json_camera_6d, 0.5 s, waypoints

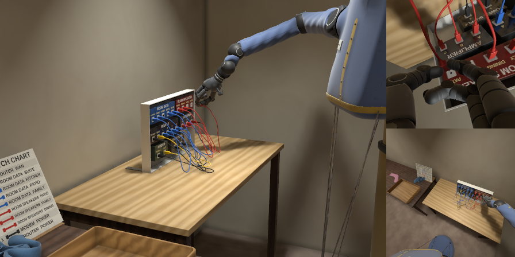R 28 -142 2631, -59 68 43, -69 -16 -71, 0, tips 0 -26 166, 15 1 171, -15 -25 119. Base. Camera 1573, 0 -97 -23
{"arm": {"position": [0.028, -0.142, 2.631], "rotation": [0.416, 0.714, -0.563, -0.689, -0.156, -0.707], "gripper": 0.000, "thumb": [0.000, -0.026, 0.166], "index": [0.015, 0.001, 0.171], "middle": [-0.015, -0.025, 0.119]}, "base": [0.000, 0.000, 0.000]}

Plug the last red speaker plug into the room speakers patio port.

{"arm": {"position": [0.021, -0.139, 2.634], "rotation": [0.418, 0.717, -0.558, -0.689, -0.150, -0.709], "gripper": 0.000, "thumb": [0.000, -0.012, 0.161], "index": [0.015, -0.023, 0.155], "middle": [-0.015, -0.025, 0.119]}, "base": [0.000, 0.000, 0.000]}
